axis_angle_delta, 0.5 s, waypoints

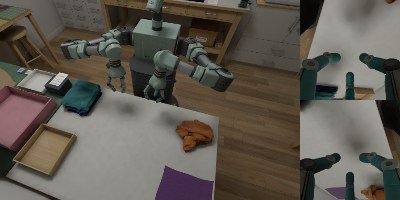R 416 -113 164, 26 10 -96, -49 87 -5, 43, tips 0 -30 147, 26 15 147, -26 15 147. L 420 97 164, 26 -11 -96, 52 85 4, 43, tips 0 30 147, 26 -15 147, -26 -15 147. Base. Camera 928 230 863, -56 -17 -81, -29 96 0

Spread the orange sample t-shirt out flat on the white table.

right position: 0.0 -0.1 0.0; rotation: 0.98 -0.16 0.09 0.2; thumb: 0.0 0.0 0.0; index: 0.0 0.0 0.0; middle: 0.0 0.0 0.0
left position: 0.0 -0.1 0.0; rotation: 0.98 -0.18 -0.02 0.2; gripper: 4.3; thumb: 0.0 0.0 0.0; index: -0.1 0.1 0.0; middle: 0.2 0.1 0.0
base: 1.5 9.4 0.3
